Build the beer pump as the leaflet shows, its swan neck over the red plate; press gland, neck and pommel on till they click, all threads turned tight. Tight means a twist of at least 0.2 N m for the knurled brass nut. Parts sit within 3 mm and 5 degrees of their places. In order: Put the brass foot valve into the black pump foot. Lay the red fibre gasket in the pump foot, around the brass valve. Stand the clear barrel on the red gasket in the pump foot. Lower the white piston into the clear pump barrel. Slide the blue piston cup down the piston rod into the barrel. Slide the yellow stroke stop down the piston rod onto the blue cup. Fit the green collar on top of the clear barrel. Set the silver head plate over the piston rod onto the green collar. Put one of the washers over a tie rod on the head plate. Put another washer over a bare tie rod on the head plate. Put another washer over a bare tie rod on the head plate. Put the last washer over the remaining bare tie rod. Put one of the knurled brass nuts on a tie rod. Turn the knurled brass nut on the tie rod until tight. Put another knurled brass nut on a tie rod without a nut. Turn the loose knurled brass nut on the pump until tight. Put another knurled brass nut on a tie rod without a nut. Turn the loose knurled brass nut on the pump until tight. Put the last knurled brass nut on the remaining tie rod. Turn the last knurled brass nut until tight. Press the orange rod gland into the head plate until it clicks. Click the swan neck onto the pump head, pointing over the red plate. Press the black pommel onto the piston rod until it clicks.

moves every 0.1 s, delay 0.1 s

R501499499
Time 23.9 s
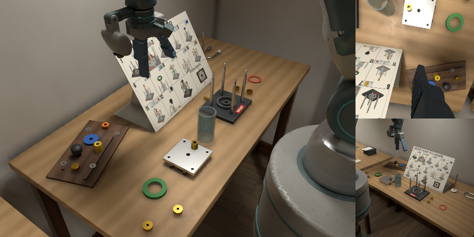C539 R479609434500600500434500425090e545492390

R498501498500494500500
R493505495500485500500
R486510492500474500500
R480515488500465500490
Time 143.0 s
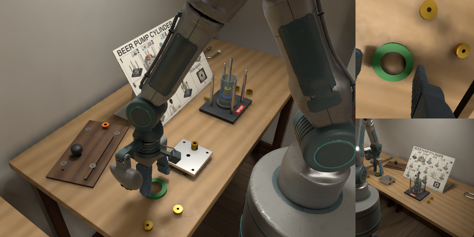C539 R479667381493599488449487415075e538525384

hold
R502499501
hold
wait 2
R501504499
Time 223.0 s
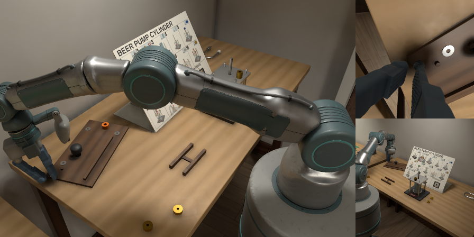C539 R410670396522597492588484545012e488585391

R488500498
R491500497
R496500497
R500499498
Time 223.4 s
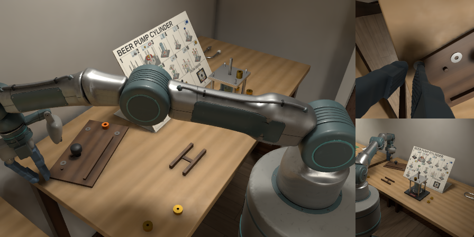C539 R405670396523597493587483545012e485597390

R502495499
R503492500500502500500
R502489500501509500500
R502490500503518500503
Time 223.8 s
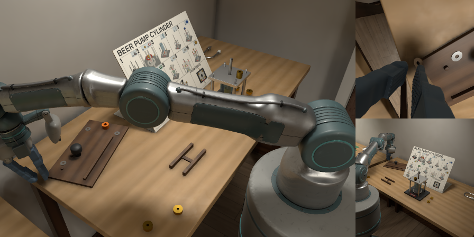C539 R405668395522597492590483541012e485596391

R501491500505528500500
R501493499505536500500
R500496499505540500500
R500498500505541500505
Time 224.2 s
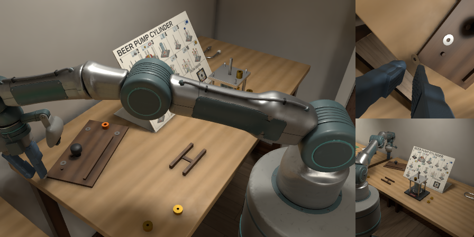C539 R405666395518598489598481493015e487589391

R500499500505541499500
R500499500505541499500
R500499500504541499500
R500499499503539499500
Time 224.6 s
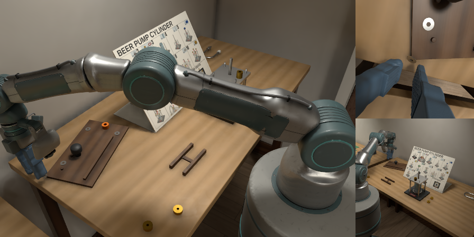C539 R404667395512598487577482438020e489584392

R500498500502532499500
R500499499501523499500
R501499500500512500500
R502498500500504500500
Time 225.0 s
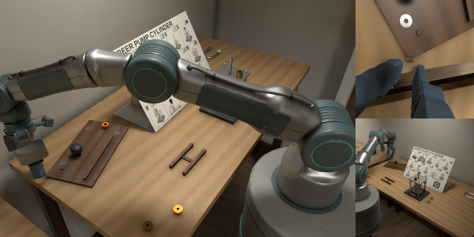C539 R403667395509599485550483415020e490581393

R502498500
hold
hold
hold
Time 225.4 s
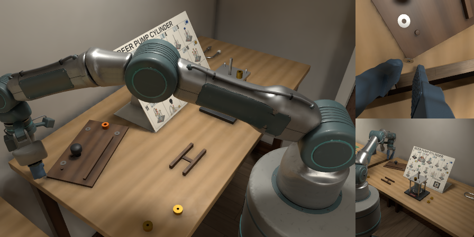C539 R403667395509599485550483415020e490581392

hold
R502498500
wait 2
R503496501502509499500
R505494503503519498496
R506493504505530498500
R506495506506537498490
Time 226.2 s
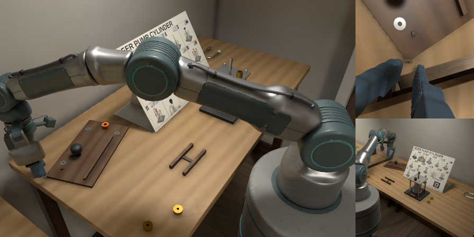C539 R404666396508599487533485407016e491577392

R506495506507540498500
R507497506507541499497
R507497506506542499500
R507497506505542500500
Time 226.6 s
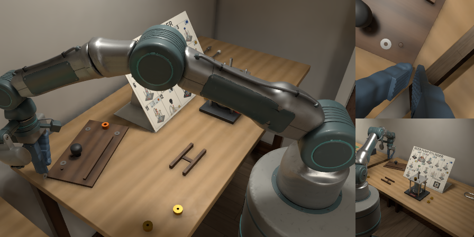C539 R406665398504600493475494403004e494570391

R506498507505542501500
R506498506505540501500
R505498505504532501500
R504498503503523501500
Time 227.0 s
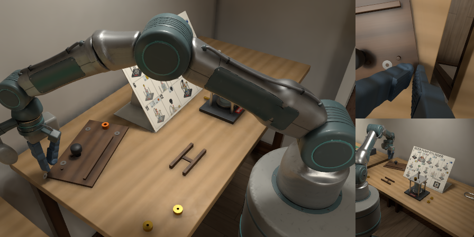C539 R408664401501600498426499433004e496566391

R503498502502513501500
hold
hold
hold
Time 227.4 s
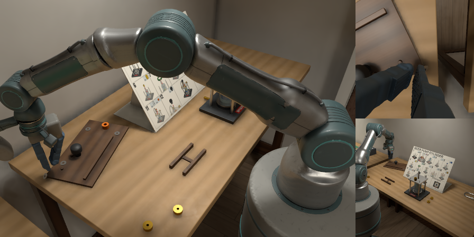C539 R409664402500600500416500446004e497565391

R501507500
R501515500
R500516499
R498509498499500500500
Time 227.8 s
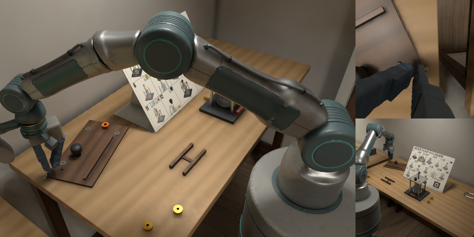C539 R408669402500600500416500446004e496567391

R495503496
R493499495500500500507
R493490497
R495481501500500500516
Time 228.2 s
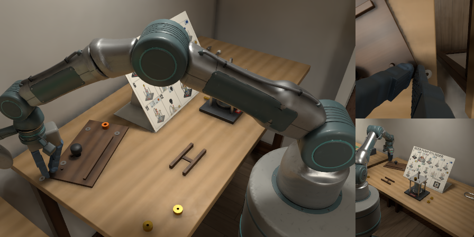C539 R406670400500600500416500446005e494571390

R497477505
R499479505
R499486503
hold
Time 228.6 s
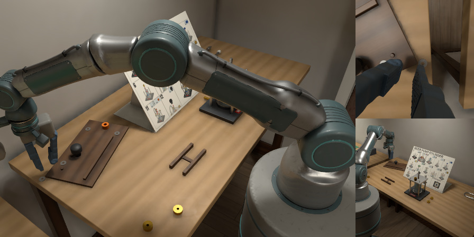C539 R404662401501600499416500446020e494570391

hold
R502499500
R502499500500501501497
R501501500497508503500
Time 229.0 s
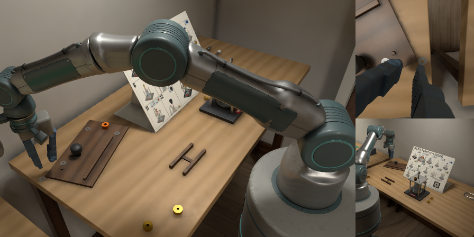C539 R404662401500600500416500446020e494569391

R500504500494516505486
R501508500491525506500
R500510498488530506500
R500509499488528506500
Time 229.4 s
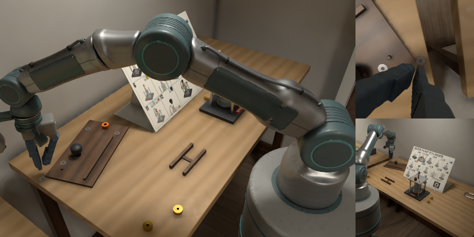C539 R403665401492599491405490471003e497566394

R500506500490521504500
R501502500495511502500
hold
R501498499
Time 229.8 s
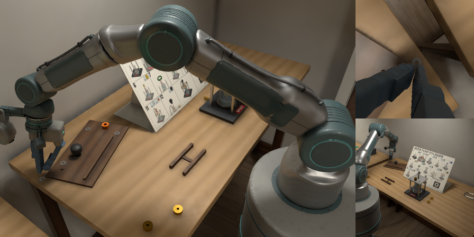C539 R403668401484597483401484497003e498564396

hold
R501499499499500501500
R502501494497500503500
R502503488495501505500
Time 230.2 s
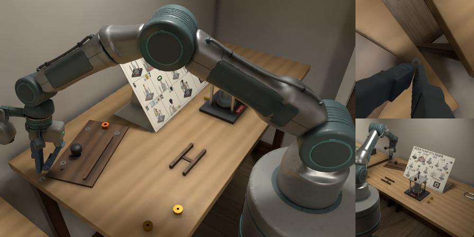C539 R403668401483597482402483497003e498564396

R502503484493501506500
R502504485493501506500
R501506490495501504500
R501506495
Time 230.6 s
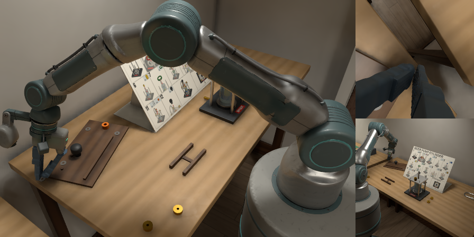C539 R403670395476593473403475500003e500562396

hold
hold
hold
R502499500
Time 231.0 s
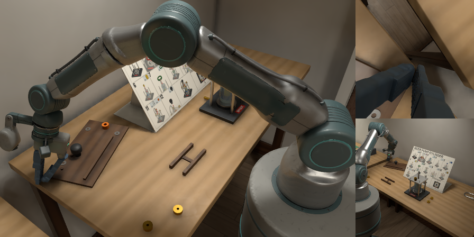C539 R403672394475593473403474501003e499562396

hold
hold
R501500500
hold
R501501500
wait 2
R501500499
R500500498
R499501497
R499501496
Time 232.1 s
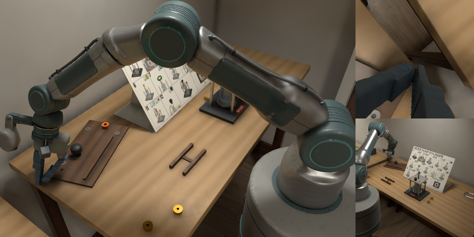C539 R403672394475593473403474501003e499563396

R499500496
R499500497
R499501497
R499500498
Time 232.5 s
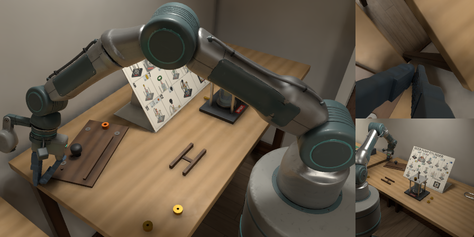C539 R402672392475593473403474501003e499563395

R500500498
hold
hold
hold
R501496500
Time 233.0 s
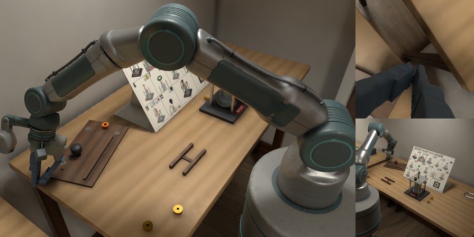C539 R401672392475593473403474501003e498564395

R501493501
R501490506503500498500
R501489513506499495500
R500490516507499494500
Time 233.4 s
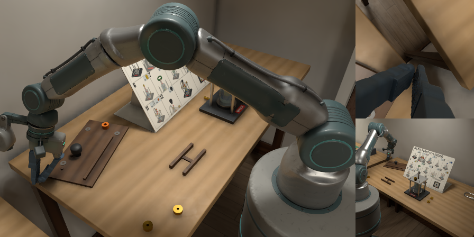C539 R401669394478595476403478499003e498564395

R500493516507499494500
R501495510
hold
hold
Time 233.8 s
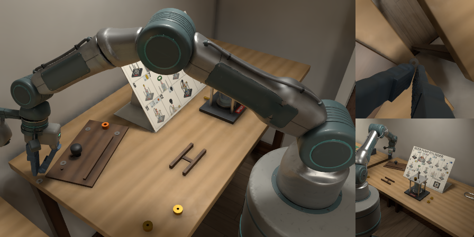C539 R401668399484597482401483497003e497566395

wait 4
R501499500
hold
hold
hold
R501499498500506501500
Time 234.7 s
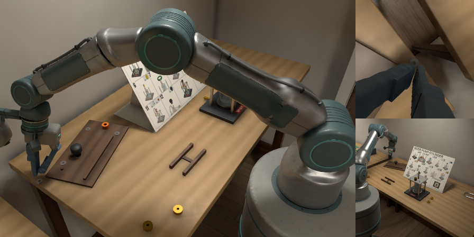C539 R401668399484597482401483497003e497566395

R500500496500514501500
R500501493500523503500
R499501492500529504500
R499501491499533505500
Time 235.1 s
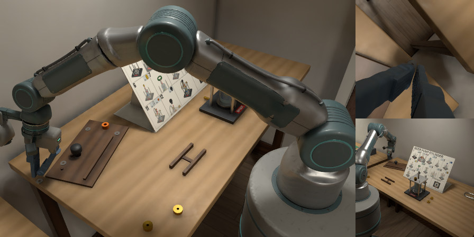C539 R400669397477596486404480521003e499562392

R499502492498534506500
R499501492497530506500
R500501494497524506500
R500503496498515504500
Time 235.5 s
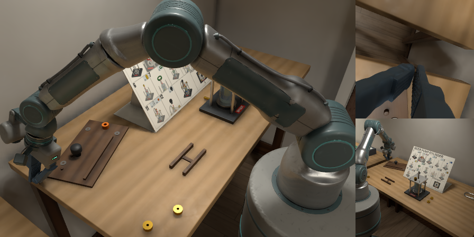C539 R399670393466594496425475561003e501557388

R501505498499508502500
R501504500
hold
hold
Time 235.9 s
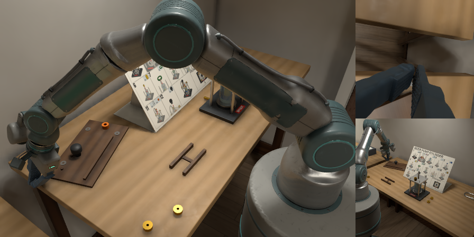C539 R399672393463593499433474569003e501558387

hold
hold
hold
R501500500
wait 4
R501500500
R500500500
hold
hold
R500500500
hold
hold
R501496500
R501493501
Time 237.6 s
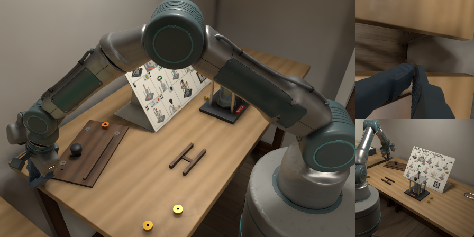C539 R399672393463593499433474569003e501558387

R505490505500499497500
R510489509500499493500
R512490512500499491500
R511492511500498491500
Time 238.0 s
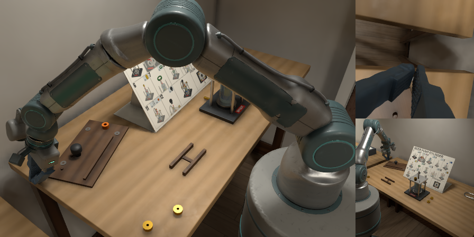C539 R401669395469595498431479569003e502557388

R507495507500499494500
hold
R502498500
hold
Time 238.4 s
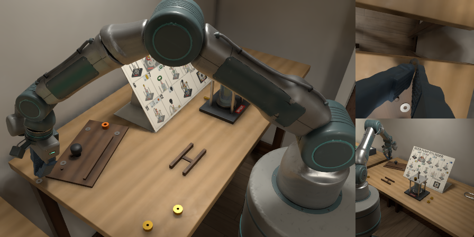C539 R403668398476597498428484568003e501558389

hold
hold
R495503493500501505500
R490506486500501511500
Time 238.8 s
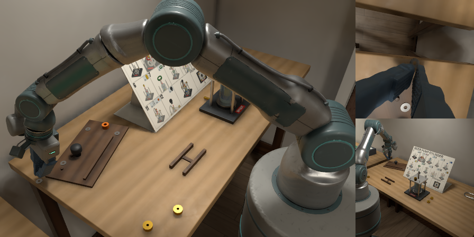C539 R403668397475597498429483568003e501558389

R491508486500501511500
R495507491500501507500
R498505497
R500501499
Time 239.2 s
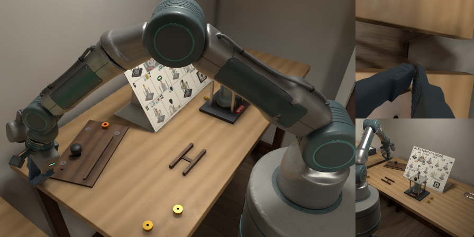C539 R399672392464593499432475569003e501558387

R501498500500500501500
hold
hold
hold
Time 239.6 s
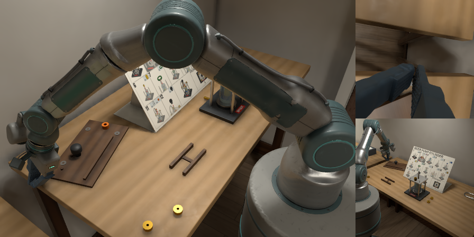C539 R399672392463593499433474569003e501558387

R502500500
hold
R501501500
hold
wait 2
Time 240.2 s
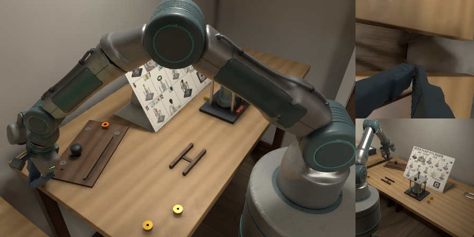C539 R399672392463593499433474569003e501558387

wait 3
R501496500
R502493501
R505490506500499496500
R510490510500499492500
R511490512500499491500
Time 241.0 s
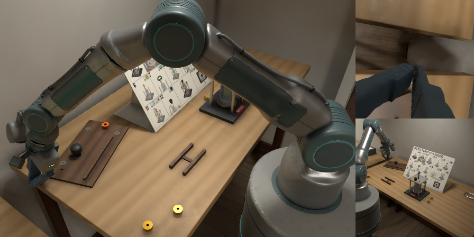C539 R400670394467594499431477569003e501557388

R511492511500499491500
R508495507
hold
hold
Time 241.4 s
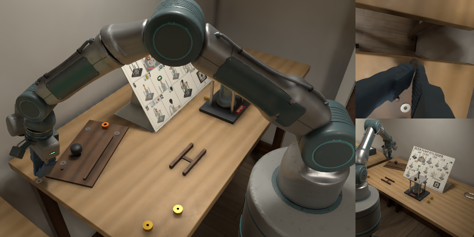C539 R403668398476597498428484568003e501558389

hold
R497500496500500503500
R493503491500501507500
R492505488500501509500
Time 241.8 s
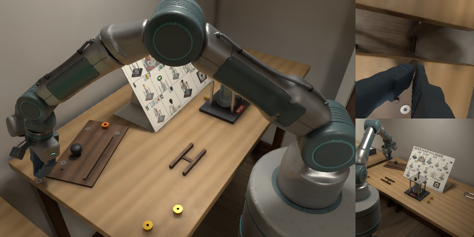C539 R401669396472596498430480568003e501558388

R492505489499501509500
R495505493499501506500
R498506497500501503500
R500503499
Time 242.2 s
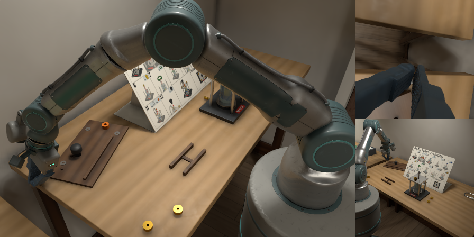C539 R399672393464593498433475569003e501558387

hold
hold
hold
R502500500
hold
R502501500
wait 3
R501501500
hold
hold
